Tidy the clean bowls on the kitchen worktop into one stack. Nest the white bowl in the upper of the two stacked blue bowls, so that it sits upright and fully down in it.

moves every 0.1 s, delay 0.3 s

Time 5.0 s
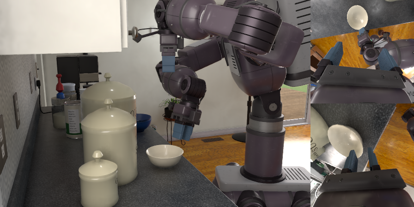C513 R519592503474594478572534561030e513543599 L509531500500600499505501600094e554501428

hold
R497505499500501500500
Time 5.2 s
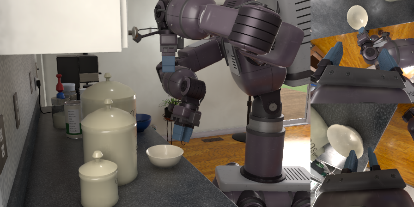C513 R518593503474594478572534560030e513543598 L509531500500600499505501600094e554501428

R495510498500503500500
R493516497500504500500
R494517496500504500500
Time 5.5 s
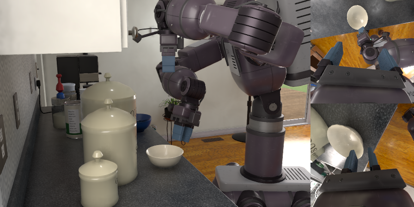C513 R518593503474594478572534560030e513543598 L509531500500600499505501600094e554501428

R495514497
R497509498
